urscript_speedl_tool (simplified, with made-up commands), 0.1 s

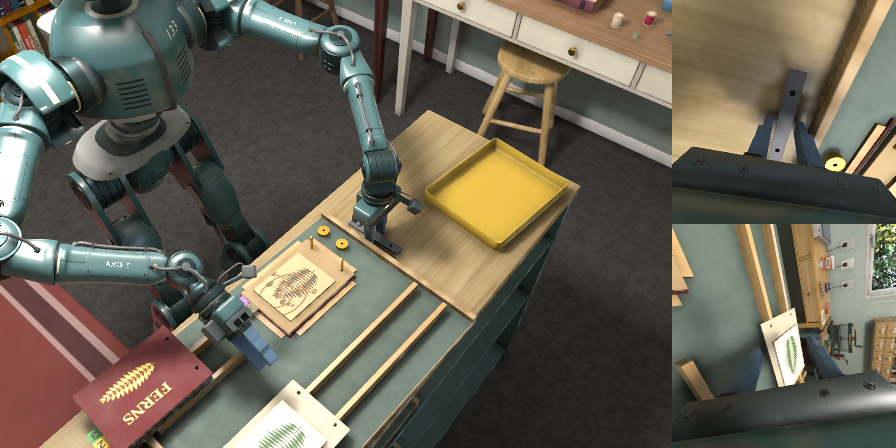R -127 983 520, 66 50 -56, 38 -87 -32, 60. L 85 1071 878, 0 100 1, -64 0 -76, 30. Base. Camera 1085, 0 76 65, 100 0 0

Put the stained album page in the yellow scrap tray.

right: speedl(in_tool([0.000, 0.000, 0.000, 0.00, 0.00, 0.00]), a=5)
right: rq_move(116)
left: speedl(in_tool([0.000, 0.000, -0.059, 0.00, 0.00, 0.00]), a=5)
left: rq_move(174)
set_base([0.000, 0.000, 0.00])
